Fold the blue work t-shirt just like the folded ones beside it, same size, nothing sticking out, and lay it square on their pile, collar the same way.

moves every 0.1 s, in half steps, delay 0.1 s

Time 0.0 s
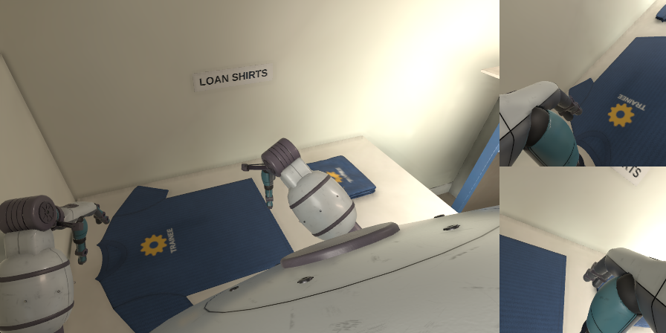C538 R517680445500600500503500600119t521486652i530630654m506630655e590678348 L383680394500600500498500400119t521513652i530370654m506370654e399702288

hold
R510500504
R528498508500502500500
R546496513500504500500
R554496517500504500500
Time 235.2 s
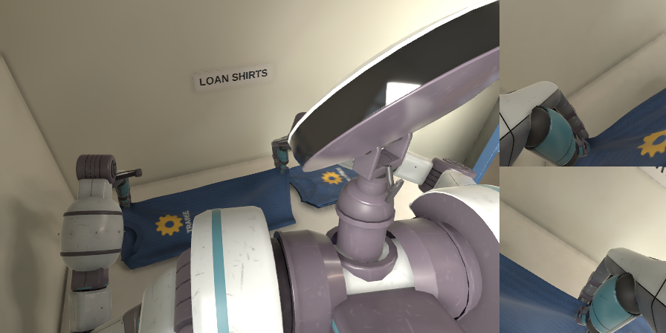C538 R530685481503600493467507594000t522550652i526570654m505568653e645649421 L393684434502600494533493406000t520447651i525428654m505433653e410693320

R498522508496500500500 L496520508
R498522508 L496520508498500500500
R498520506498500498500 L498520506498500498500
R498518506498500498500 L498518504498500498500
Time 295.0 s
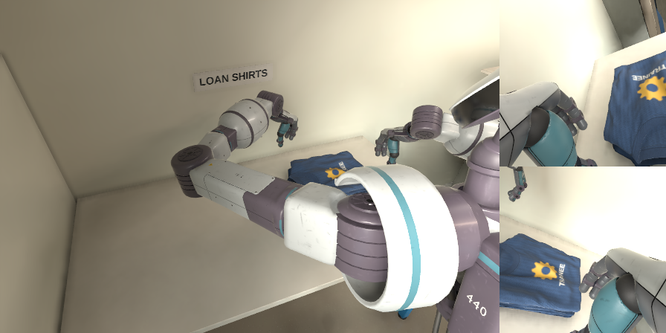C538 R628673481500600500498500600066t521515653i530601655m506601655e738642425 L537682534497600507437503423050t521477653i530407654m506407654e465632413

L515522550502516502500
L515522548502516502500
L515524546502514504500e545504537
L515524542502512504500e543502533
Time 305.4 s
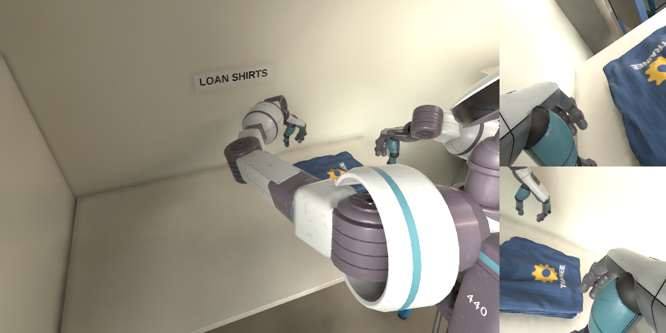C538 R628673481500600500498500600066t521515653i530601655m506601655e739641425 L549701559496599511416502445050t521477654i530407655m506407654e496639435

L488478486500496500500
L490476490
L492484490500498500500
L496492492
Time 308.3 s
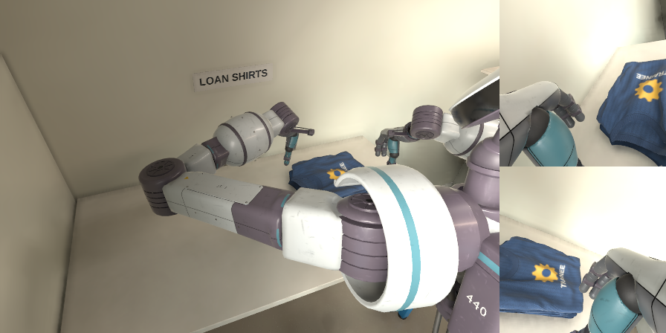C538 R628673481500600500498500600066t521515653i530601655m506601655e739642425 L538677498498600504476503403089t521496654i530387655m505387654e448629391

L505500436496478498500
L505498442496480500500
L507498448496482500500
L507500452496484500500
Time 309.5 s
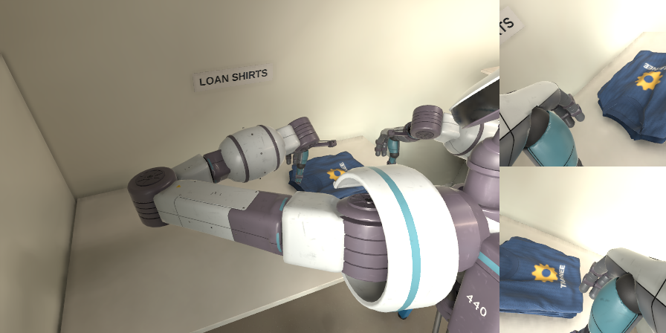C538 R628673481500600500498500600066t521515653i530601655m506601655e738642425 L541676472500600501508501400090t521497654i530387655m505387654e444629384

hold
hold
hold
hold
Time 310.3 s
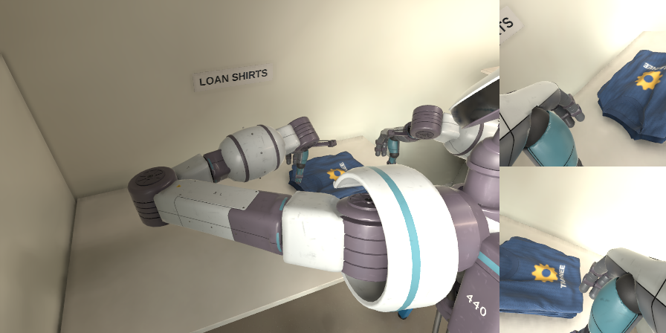C538 R628673481500600500498500600066t521515653i530601655m506601655e738642426 L541676472500600500508500400090t521497654i530387655m505387654e444629384

done
